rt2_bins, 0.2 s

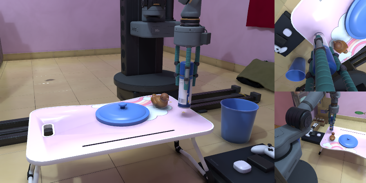R 664 -164 397, -1 0 -100, 0 -100 0, 46. Camera 1390 -655 641, -88 37 -31, 38 92 0

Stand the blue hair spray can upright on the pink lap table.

0 128 128 112 128 128 128 180
